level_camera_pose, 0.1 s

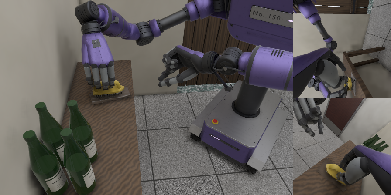R -194 665 881, 0 100 0, 33 0 -94, 20, tips 27 59 217, 36 105 220, 7 104 219, -22 101 212, -48 104 191. L 78 637 866, -83 56 -6, 8 2 -100, 11, tips 26 -55 218, 36 -106 219, 3 -77 131, -17 -70 116, -37 -68 105. Camera 748, 0 66 75, 100 0 0
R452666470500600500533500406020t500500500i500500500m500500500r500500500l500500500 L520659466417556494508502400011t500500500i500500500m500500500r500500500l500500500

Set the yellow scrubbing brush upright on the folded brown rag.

R452666470500600500533500406005t499514496i500491497m500497499r501498499l500501500 L520659467417556494508502400012i499497501m499500499r500500499l500500499
